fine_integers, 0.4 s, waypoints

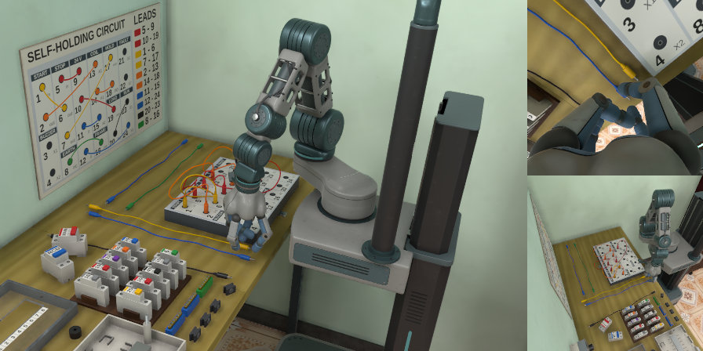R 295 156 14, 8 0 -100, -100 2 -8, 0, tips 0 28 121, 20 0 158, 0 45 158, -20 0 157. Base. Camera -162 1314 870, 29 -83 -47, -93 -36 6
29455,15587,1432,-21609,22038,-920,0,0,2805,12095,2048,0,15754,0,4490,15781,-2034,0,15734,0,0,0

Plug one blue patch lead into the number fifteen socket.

29577,15554,-1323,-21531,21958,-1001,0,0,2836,12052,2074,0,15703,0,4497,15774,-2023,0,15737,-3,0,-3
